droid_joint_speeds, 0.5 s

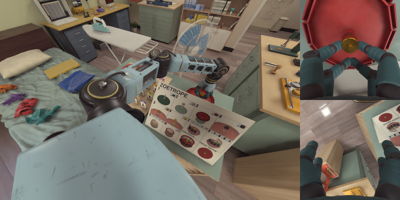R joints 128 55 -105 110 -65 98 144, 418 -216 355, 0 0 -100, 0 100 0, 112, tips 19 -66 131, 19 66 131, -19 66 131, -19 -66 131. L joints 78 33 -88 61 -96 81 -49, 592 241 101, 0 0 -100, 22 -98 0, 21, tips 18 19 130, 19 -18 130, -19 -3 129, -19 7 129. Torso joints 752. Base. Head 59 54. Camera 93 62 623, 30 50 -81, 85 -52 0

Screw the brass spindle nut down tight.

[0.00, 0.00, 0.00, 0.00, 0.00, 0.00, 0.00, 0.00, 0.000, 0.000, 0.000, 0.000, 0.000, 0.000, 0.000, 0.000, 0.000, 0.000, 0.000, 0.000, 0.01, 0.03, -0.01, 0.01, 0.00, -0.01, -0.75, 0.95, 0.000, 0.000, 0.000, 0.000, 0.000, 0.000, 0.000, 0.000, 0.000, 0.000, 0.000, 0.000, 0.000, 0.000, 0.000, 0.000, 0.00, 0.00]
